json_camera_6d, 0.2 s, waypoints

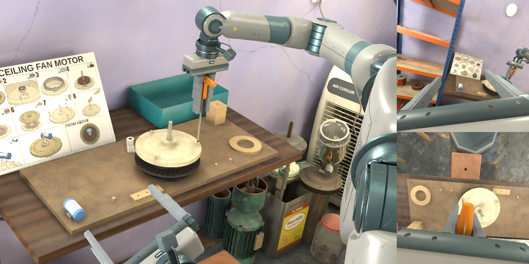R 8 -71 1570, -10 87 48, -82 21 -54, 23. L -134 150 969, -54 -39 75, 78 -56 28, 128. Base. Camera 920, 10 -87 -48
{"right": {"position": [0.008, -0.071, 1.570], "rotation": [0.569, 0.445, -0.692, -0.817, 0.206, -0.539], "gripper": 0.023}, "left": {"position": [-0.134, 0.150, 0.969], "rotation": [-0.309, -0.734, -0.604, 0.782, -0.558, 0.278], "gripper": 0.128}, "base": [0.000, 0.000, 0.000]}

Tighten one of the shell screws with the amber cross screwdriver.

{"right": {"position": [0.008, -0.071, 1.569], "rotation": [0.576, 0.442, -0.688, -0.812, 0.210, -0.545], "gripper": 0.010}, "left": {"position": [-0.134, 0.150, 0.969], "rotation": [-0.308, -0.734, -0.605, 0.782, -0.558, 0.277], "gripper": 0.128}, "base": [0.000, 0.000, 0.000]}
